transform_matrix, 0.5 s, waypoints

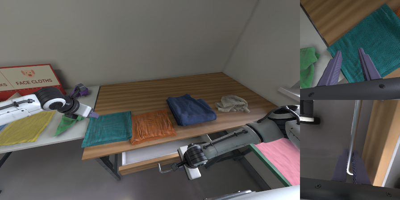R 283 -227 691, 10 0 -100, 100 1 10, 12. L 581 226 926, 46 -8 -88, -46 -87 -16, 40. Base. Head -12 42. Camera 153 -17 1369, 73 -15 -67, -21 -98 0
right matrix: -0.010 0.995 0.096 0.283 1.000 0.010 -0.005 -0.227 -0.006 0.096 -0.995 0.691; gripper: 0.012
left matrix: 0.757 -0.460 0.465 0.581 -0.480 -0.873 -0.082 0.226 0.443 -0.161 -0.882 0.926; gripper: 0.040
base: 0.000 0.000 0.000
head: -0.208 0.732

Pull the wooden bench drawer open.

right matrix: -0.002 0.998 -0.067 0.209 1.000 0.001 -0.002 -0.227 -0.002 -0.067 -0.998 0.691; gripper: 0.000
left matrix: 0.756 -0.460 0.466 0.580 -0.480 -0.873 -0.082 0.225 0.444 -0.162 -0.881 0.926
head: -0.206 0.731
